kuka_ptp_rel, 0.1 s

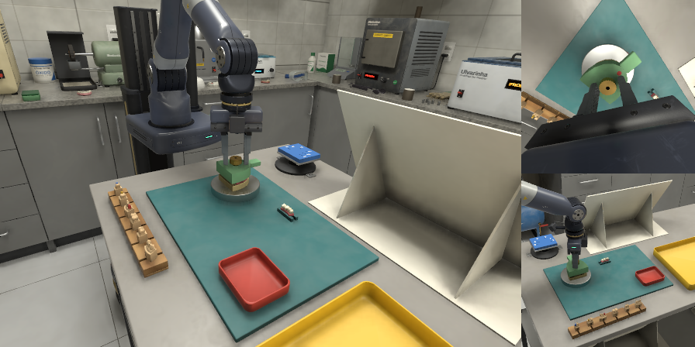R joints 9 42 76 0 61 -154, 559 -76 95, 0 0 -100, 56 83 0, 36. Torso joints 500. Camera 1068 -459 375, -66 60 -45, 65 75 5

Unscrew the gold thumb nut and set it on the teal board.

PTP_REL {A1 0.01, A2 0.09, A3 -0.10, A4 -0.06, A5 0.02, A6 11.01}
